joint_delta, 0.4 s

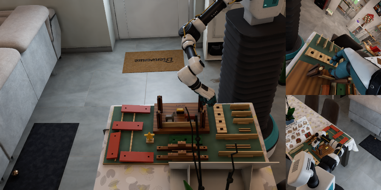R joints 6 55 82 92 -80 -76, 385 -459 139, 2 2 -100, 40 91 3, 15, tips 15 32 125, 24 62 126, 7 62 126, -10 40 66, -21 39 60. Torso joints 440. Base. Camera 1486 -908 1254, -75 8 -66, 18 98 -9

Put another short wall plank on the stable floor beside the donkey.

R397474685335692863499t500500500m500500500r500500500l501500499 B500500500
